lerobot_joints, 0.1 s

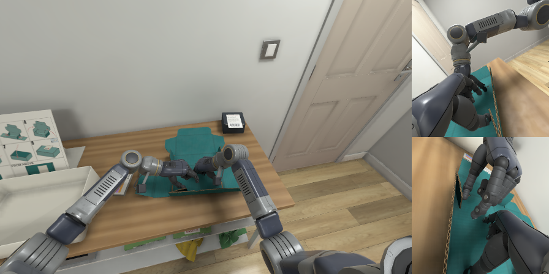R joints 1 26 -14 77 33 -77 -48, 520 -40 12, 0 0 -100, 48 87 0, 75, tips 15 -14 121, 15 108 123, 6 44 74, -10 40 66, -22 39 60. L joints 40 46 -75 73 103 -64 -68, 472 20 64, -9 -42 -91, -14 91 -40, 28, tips 14 -18 125, 15 -77 125, 6 -44 74, -10 -40 66, -21 -39 60. Torso joints 593. Base. Camera 113 -8 659, 72 -7 -69, -10 -99 0
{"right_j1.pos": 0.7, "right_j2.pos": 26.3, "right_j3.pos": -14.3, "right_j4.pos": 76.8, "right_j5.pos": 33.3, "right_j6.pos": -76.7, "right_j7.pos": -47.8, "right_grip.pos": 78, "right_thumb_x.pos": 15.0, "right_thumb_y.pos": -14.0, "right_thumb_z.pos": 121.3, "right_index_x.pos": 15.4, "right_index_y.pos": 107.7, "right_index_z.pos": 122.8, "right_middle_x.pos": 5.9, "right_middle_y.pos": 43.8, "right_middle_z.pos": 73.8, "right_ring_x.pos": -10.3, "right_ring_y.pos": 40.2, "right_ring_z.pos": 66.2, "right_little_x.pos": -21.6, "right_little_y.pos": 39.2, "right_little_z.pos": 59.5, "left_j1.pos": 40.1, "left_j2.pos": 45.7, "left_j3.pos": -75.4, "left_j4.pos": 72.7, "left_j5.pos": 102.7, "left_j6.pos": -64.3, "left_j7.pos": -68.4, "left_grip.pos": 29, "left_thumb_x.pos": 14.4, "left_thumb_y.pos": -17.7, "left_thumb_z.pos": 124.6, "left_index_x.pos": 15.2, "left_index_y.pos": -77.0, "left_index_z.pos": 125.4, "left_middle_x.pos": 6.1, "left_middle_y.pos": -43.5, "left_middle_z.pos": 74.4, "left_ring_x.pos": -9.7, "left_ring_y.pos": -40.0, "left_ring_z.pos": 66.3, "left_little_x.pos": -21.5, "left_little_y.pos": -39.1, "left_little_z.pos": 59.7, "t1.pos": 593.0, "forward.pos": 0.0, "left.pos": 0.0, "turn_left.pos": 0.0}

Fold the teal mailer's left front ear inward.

{"right_j1.pos": 0.8, "right_j2.pos": 25.6, "right_j3.pos": -14.2, "right_j4.pos": 75.9, "right_j5.pos": 34.3, "right_j6.pos": -75.4, "right_j7.pos": -49.1, "right_grip.pos": 62, "right_thumb_x.pos": 14.8, "right_thumb_y.pos": -8.1, "right_thumb_z.pos": 122.4, "right_index_x.pos": 16.4, "right_index_y.pos": 110.7, "right_index_z.pos": 120.8, "right_middle_x.pos": 5.9, "right_middle_y.pos": 43.8, "right_middle_z.pos": 73.9, "right_ring_x.pos": -10.3, "right_ring_y.pos": 40.2, "right_ring_z.pos": 66.2, "right_little_x.pos": -21.3, "right_little_y.pos": 39.3, "right_little_z.pos": 59.6, "left_j1.pos": 40.0, "left_j2.pos": 45.4, "left_j3.pos": -75.4, "left_j4.pos": 72.6, "left_j5.pos": 102.9, "left_j6.pos": -64.4, "left_j7.pos": -68.5, "left_grip.pos": 28, "left_thumb_x.pos": 15.4, "left_thumb_y.pos": -18.4, "left_thumb_z.pos": 123.6, "left_index_x.pos": 15.1, "left_index_y.pos": -77.2, "left_index_z.pos": 125.5, "left_middle_x.pos": 6.0, "left_middle_y.pos": -42.9, "left_middle_z.pos": 74.5, "left_ring_x.pos": -9.7, "left_ring_y.pos": -40.1, "left_ring_z.pos": 66.6, "left_little_x.pos": -21.1, "left_little_y.pos": -39.3, "left_little_z.pos": 59.3, "t1.pos": 592.6, "forward.pos": 0.0, "left.pos": 0.0, "turn_left.pos": 0.0}
